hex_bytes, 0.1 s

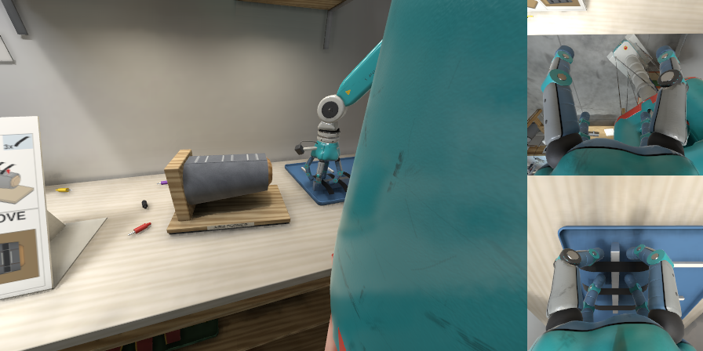R 184 275 514, 0 100 -1, 50 1 87, 45, tips 0 -29 123, 30 0 123, 0 30 123, -30 0 123. L -212 -82 90, 0 100 0, 51 0 86, 126, tips 0 73 123, 73 0 123, 0 -73 123, -73 0 123. Base. Head -59 27. Camera 1178, 0 45 89, 100 0 0

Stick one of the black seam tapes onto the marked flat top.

8088007DD8017FE81DA2A800800800800800800800800800800800800800800800800800800000800800800800800800800800800800800800800800800800800
